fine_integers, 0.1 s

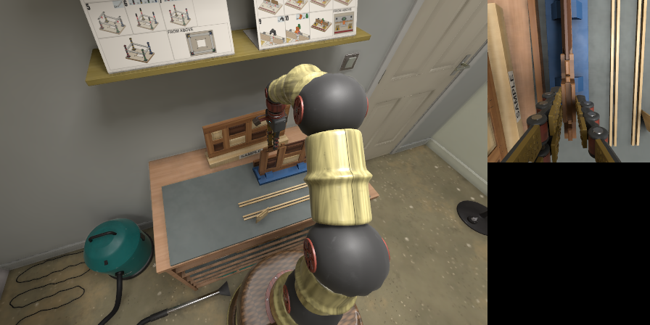R 600 -202 251, 0 -8 -100, -100 4 0, 17. Camera 48 161 947, 57 -22 -79, -36 -93 0
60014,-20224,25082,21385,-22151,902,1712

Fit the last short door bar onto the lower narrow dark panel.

59922,-20207,24425,21420,-22181,710,921
